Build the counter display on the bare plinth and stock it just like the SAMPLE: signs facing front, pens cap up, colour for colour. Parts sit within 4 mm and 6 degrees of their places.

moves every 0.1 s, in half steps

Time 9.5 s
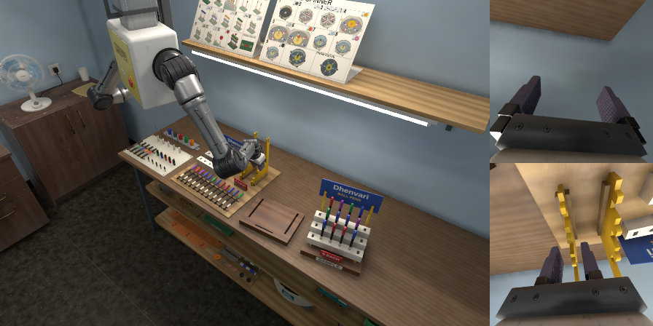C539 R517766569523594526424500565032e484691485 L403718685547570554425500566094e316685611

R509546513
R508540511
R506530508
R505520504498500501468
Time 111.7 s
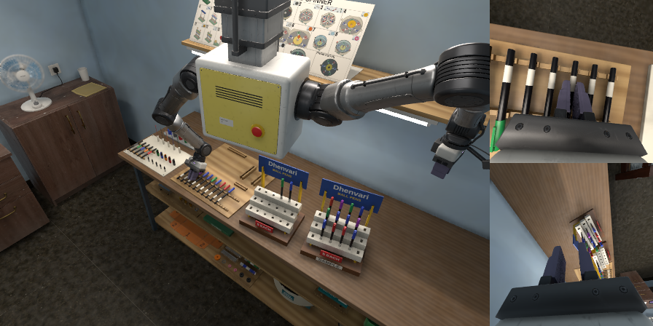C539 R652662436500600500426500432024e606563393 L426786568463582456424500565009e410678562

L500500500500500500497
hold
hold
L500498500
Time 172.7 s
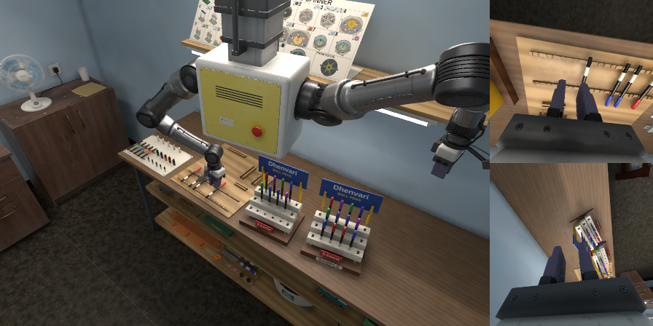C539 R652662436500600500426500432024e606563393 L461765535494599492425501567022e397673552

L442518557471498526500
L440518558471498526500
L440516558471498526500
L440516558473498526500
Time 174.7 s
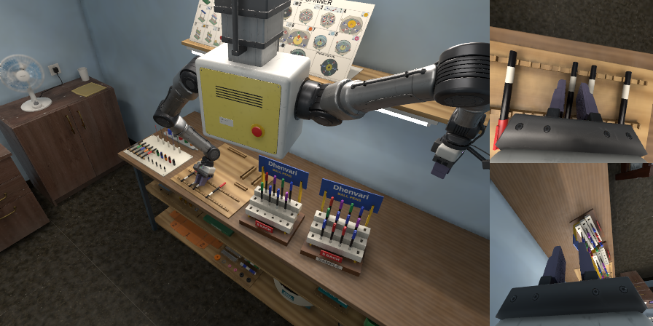C539 R652662436500600500426500432024e606563393 L438785557463582457424500565022e412680561

L500508500
L501506502
hold
hold
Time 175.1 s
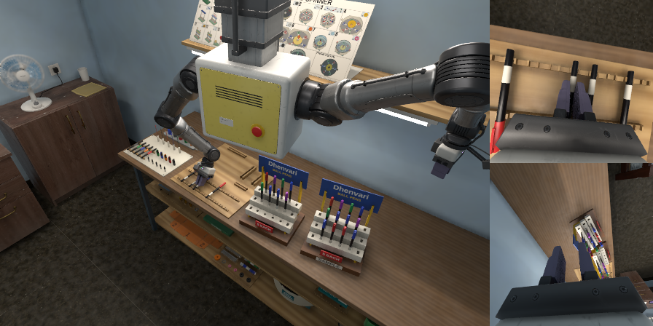C539 R652662436500600500426500432024e606563393 L438786557463582457424500565009e413681560

hold
hold
L500500500500500500497
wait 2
L500482500
L503462496502500499500
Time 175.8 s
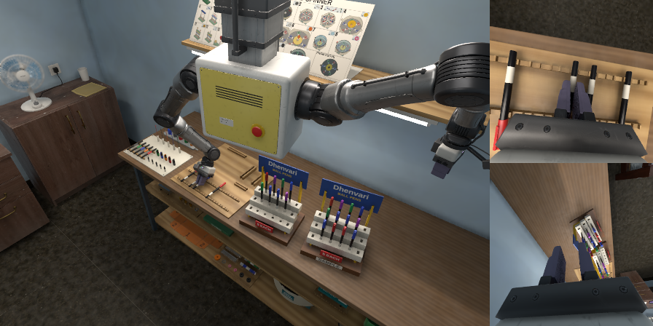C539 R652662436500600500426500432024e606563393 L438784557463582457424500565009e412680561

L515446481506500495500
L532444461511500487500e459462503
L551456437519500481500
L563472422525500478500
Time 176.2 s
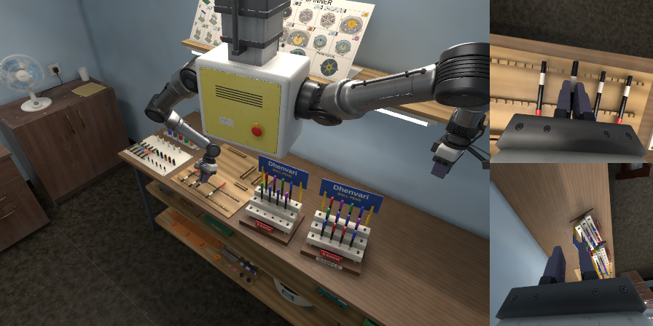C539 R652662436500600500426500432024e606563393 L446774548471590467424500565009e404673561

L569480412526500475500
L572482413526502475500
L570482418527502474500
L571480416527500474500
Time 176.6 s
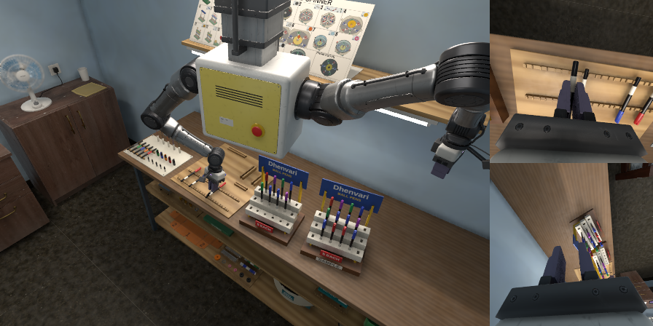C539 R652662436500600500426500432024e606563393 L461770529488598485425501566009e401677552

L569480417527500474500
L570480418527502474500
L572480417527502474500e519544433
L576480420528500476500e525544431
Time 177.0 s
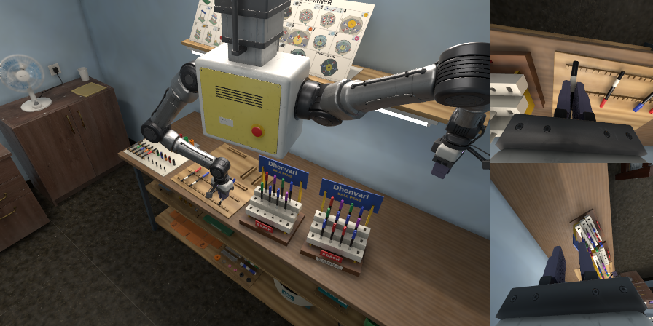C539 R652662436500600500426500432024e606563393 L476765512506600505425501567009e403685539

L579480427529500474500e533544424
L581482431529502474500e535542421
L585484438529502474500e543540423
L588484443529502474500e551536428
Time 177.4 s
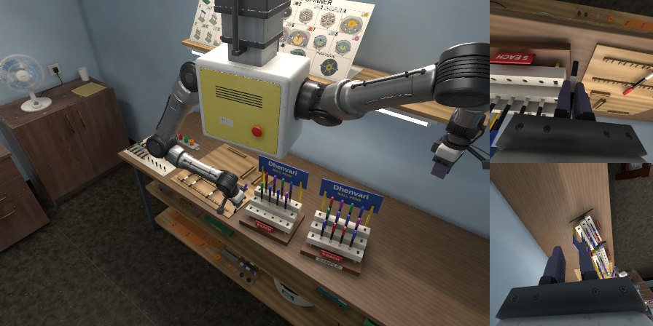C539 R652662436500600500426500432024e606563393 L494762498525593525426501567009e411694523

L590486451529502474500e556534435
L591488455529502474500e562532438
L591488459529500474500e567528442
L591486459529500474500e571524445
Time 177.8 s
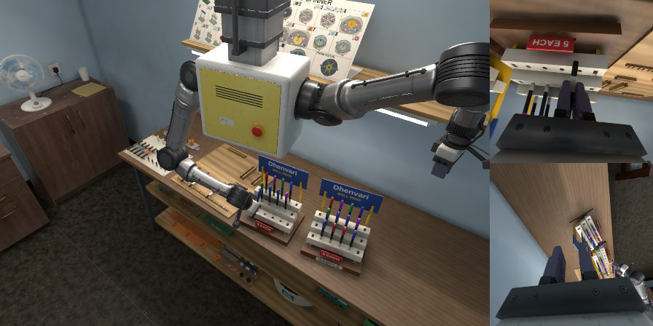C539 R652662436500600500426500432024e606563393 L513759488542579544426501568009e424701509

L592486456529502474500e576522447
L591488459529502474500e581520451
L593492474525502478500e583516464
L588498492520502483500e579512479
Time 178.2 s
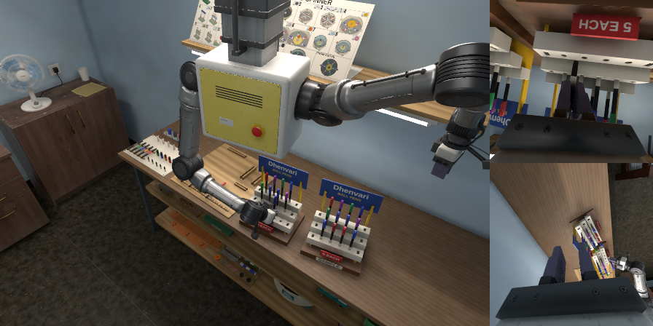C539 R652662436500600500426500432024e606563393 L533757481554561558427500569009e441705499

L562508506512500489500
L528518510
L506516508
L503508505
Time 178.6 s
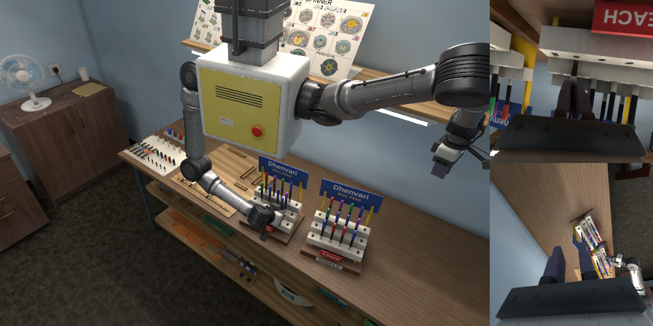C539 R652662436500600500426500432024e606563393 L539760483556557560427500568009e449706498

L503504501
L500502500
hold
hold
L500510500
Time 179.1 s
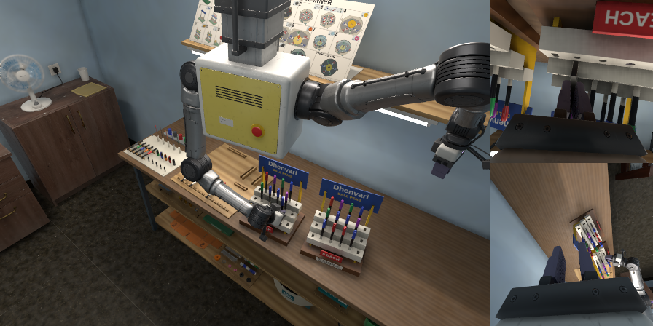C539 R652662436500600500426500432024e606563393 L539760483556557560427500569009e450706498

L500520500
L500528500
L500530500
L498526501
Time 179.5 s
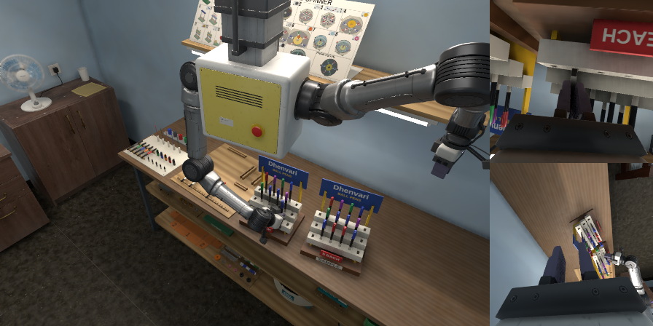C539 R652662436500600500426500432024e606563393 L539765483556557560427500569009e452706498

L500520500
L500512500
L499508498498502501504
hold
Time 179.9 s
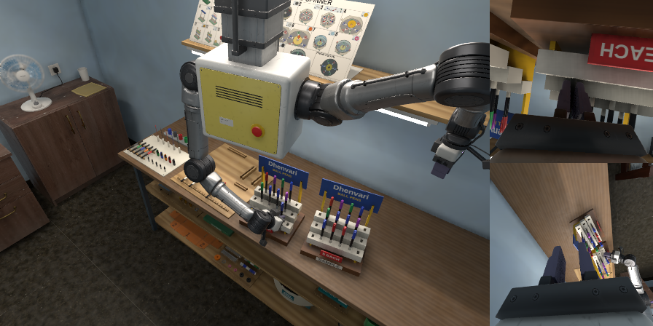C539 R652662436500600500426500432024e606563393 L539768483556557559428500569009e453706498

L500502500500500500500
hold
hold
hold
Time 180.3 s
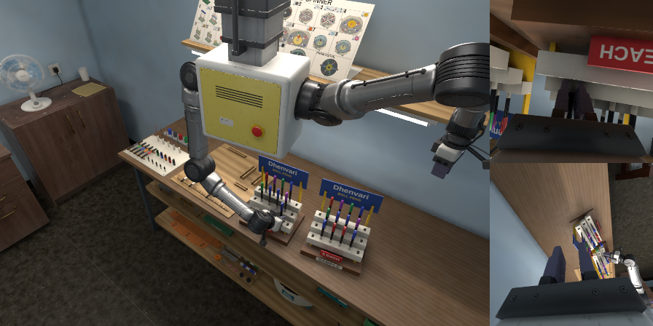C539 R652662436500600500426500432024e606563393 L539768483557557559428500569013e453706498

hold
hold
hold
L487494489500500500509
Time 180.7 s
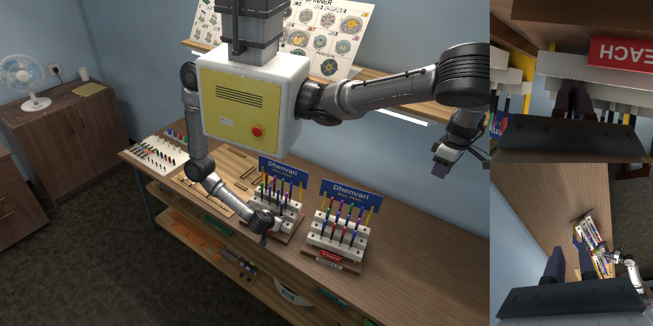C539 R652662436500600500426500432024e606563393 L539768483556557559428500569013e453706498

L474488475
L451482462497500504500
L434478464492500506500e444492497
L420486494485500515500
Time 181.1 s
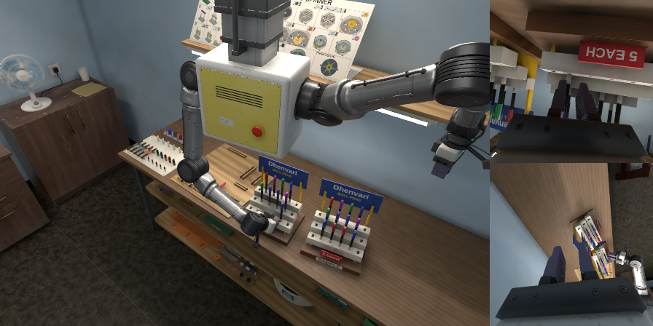C539 R652662436500600500426500432024e606563393 L530765476555560558428500569022e445705496

L415496531477498521500
L413500550473498526500
L415500549473500526500e420482558
L416500546473500526500e428478560
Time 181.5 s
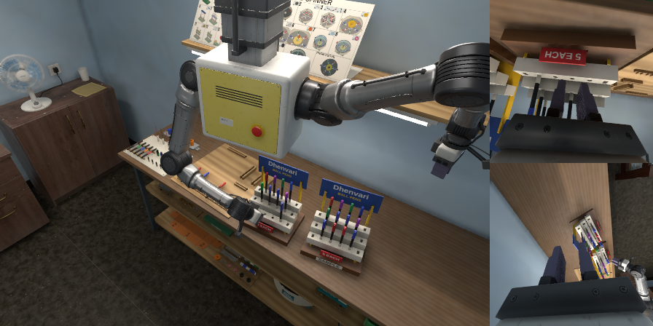C539 R652662436500600500426500432024e606563393 L512764484543578545427500569022e427701505

L415500549473498526500e432474560
L415502549473498526500e437472560
L419502549473498526500e445470563
L425504550473498526500e453470565
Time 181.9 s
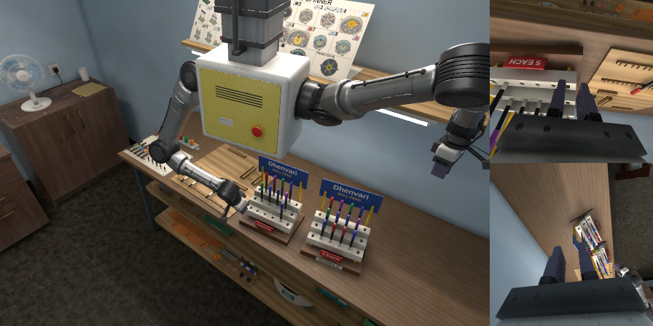C539 R652662436500600500426500432024e606563393 L494764494526592528426501568022e413696518

L431506554473498526500
L437508557471500526500
L445508558471500526500
L448510561471498526500
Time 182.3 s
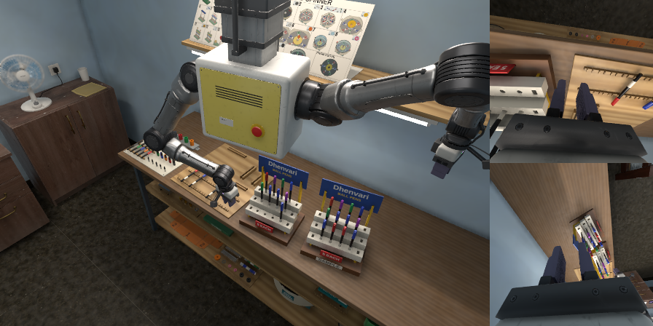C539 R652662436500600500426500432024e606563393 L480766506508599508426501567022e407689532

L452512563471498526500
L455512564473498526500e501476567
L457512565473498526500
L457510565471500526500
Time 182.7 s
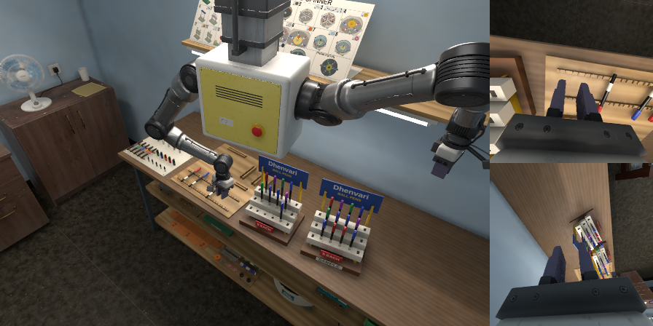C539 R652662436500600500426500432024e606563393 L470768520489599487425501566022e406684546

L457510565471500526500
L457510565471498526500
L459510564471498526500
L462516561474498523500
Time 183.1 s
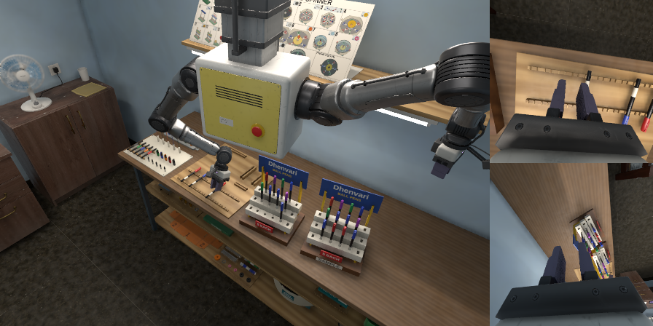C539 R652662436500600500426500432024e606563393 L461770534471590467424500565022e408681555

L467524553477498521500
L478530532485500515500
L491530514
L496522500
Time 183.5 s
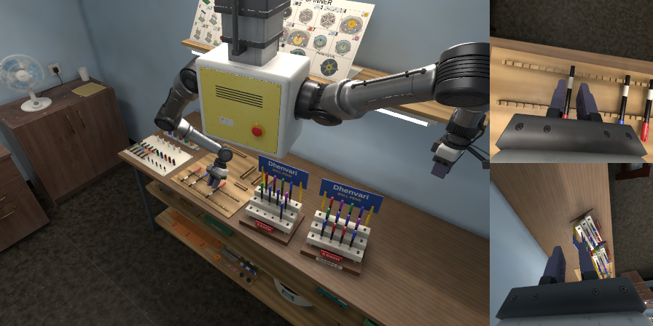C539 R652662436500600500426500432024e606563393 L456776541463582456424500565022e413683558

L498512501500500500500
hold
hold
hold
hold
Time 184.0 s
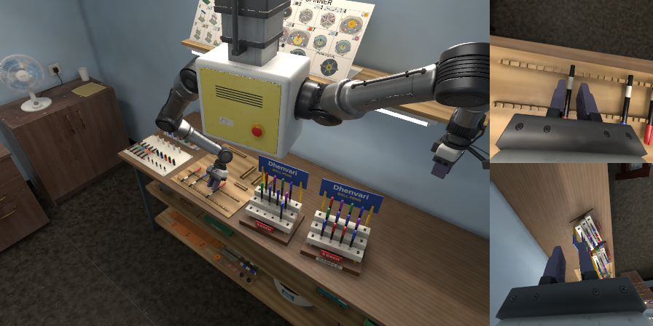C539 R652662436500600500426500432024e606563393 L456778541463582456424500565022e414684557

L502516499
L502530499
L501534497
L500530500
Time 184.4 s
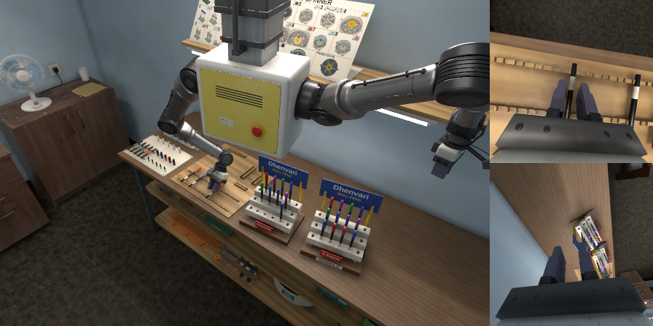C539 R652662436500600500426500432024e606563393 L456782541463582456424500565022e417686556

L500522500
L500514500500500500486
L500508500
L500506500
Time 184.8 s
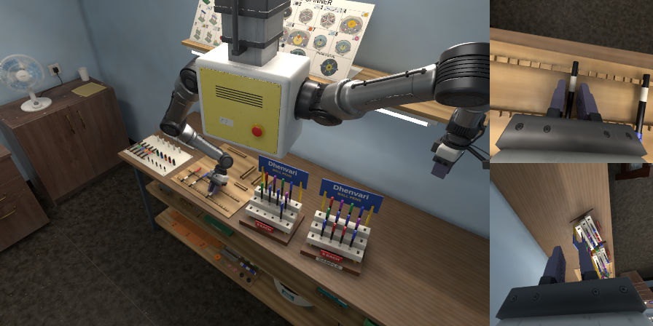C539 R652662436500600500426500432024e606563393 L456786541463582456424500565022e419688555

hold
hold
hold
hold
